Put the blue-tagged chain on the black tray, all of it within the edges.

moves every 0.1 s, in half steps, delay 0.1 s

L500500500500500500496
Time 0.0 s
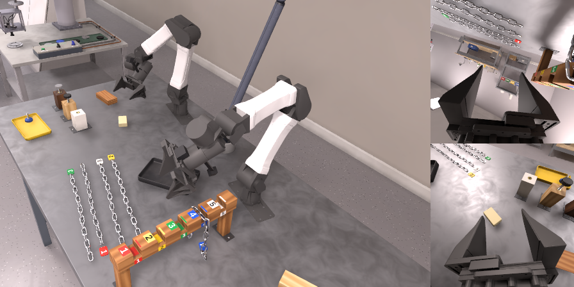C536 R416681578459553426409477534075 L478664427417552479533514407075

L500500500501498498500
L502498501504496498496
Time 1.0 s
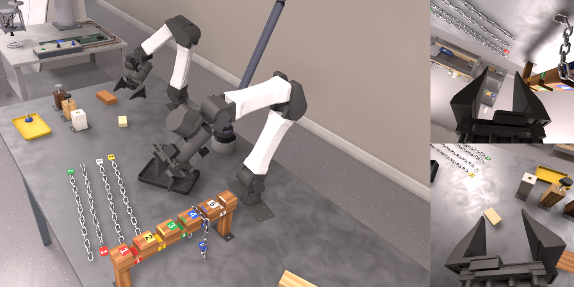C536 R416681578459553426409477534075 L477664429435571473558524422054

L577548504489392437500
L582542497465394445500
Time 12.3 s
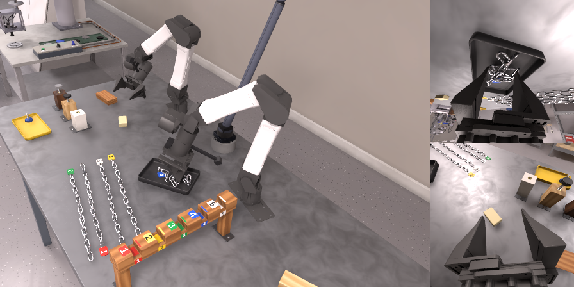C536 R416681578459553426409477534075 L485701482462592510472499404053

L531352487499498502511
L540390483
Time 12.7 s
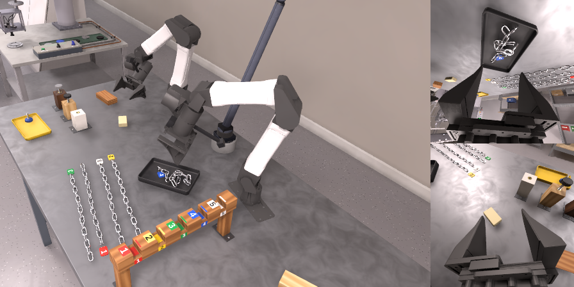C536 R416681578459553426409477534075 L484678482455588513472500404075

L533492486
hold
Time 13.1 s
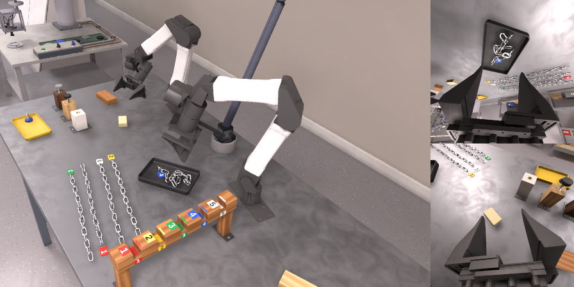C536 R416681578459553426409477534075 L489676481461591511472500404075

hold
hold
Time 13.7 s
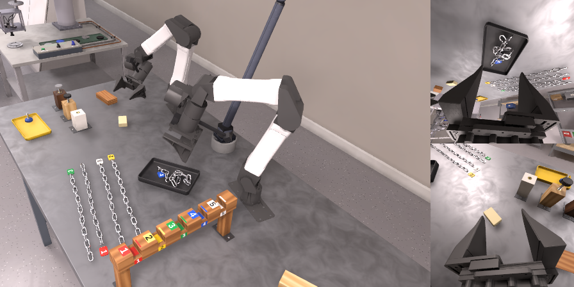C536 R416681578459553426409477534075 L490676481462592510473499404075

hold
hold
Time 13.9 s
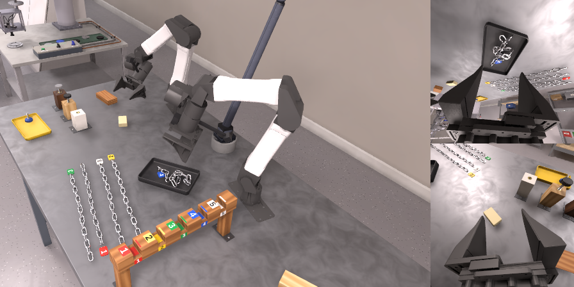C536 R416681578459553426409477534075 L490676481462592510473499404075

done
